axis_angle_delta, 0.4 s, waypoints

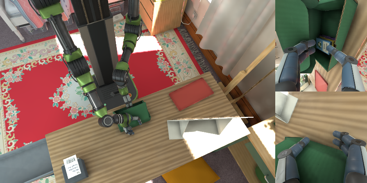R 650 -9 912, 39 44 -81, 31 -89 -34, 61, tips 0 -40 146, 12 38 147, -12 38 146. L 509 0 959, 75 0 -66, -66 0 -75, 28, tips 0 23 145, 12 -23 147, -12 -23 147. Base. Camera 961 -149 2198, -38 18 -91, 40 92 1

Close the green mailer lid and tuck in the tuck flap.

right position: -0.2 0.0 -0.3; rotation: -0.18 -0.96 0.21 0.4; gripper: 6.0; thumb: 0.0 0.1 0.0; index: 0.0 0.1 0.0; middle: 0.0 0.1 0.1
left position: -1.1 0.1 0.3; rotation: -0.48 0.87 -0.07 0.8; gripper: 3.4; thumb: 0.0 0.1 0.0; index: 0.0 -0.4 0.1; middle: 0.0 -0.4 0.1
base: 0.0 0.0 0.0
